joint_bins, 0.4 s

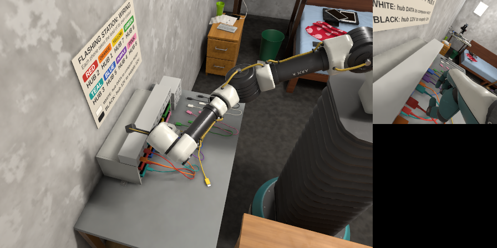R joints 1 66 58 44 -110 156, 152 -751 961, -4 -18 -98, -100 7 2, 15, tips 18 26 107, 17 68 108, 7 44 74, -10 41 64, -22 40 59. Torso joints 438. Base. Camera 723 -563 1768, -64 -10 -76, -16 99 0

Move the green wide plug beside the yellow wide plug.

55 170 206 185 135 172 31 128 128 128 128 128 128 128 128 128 128 127 129 128 128 128 128 128 128 128
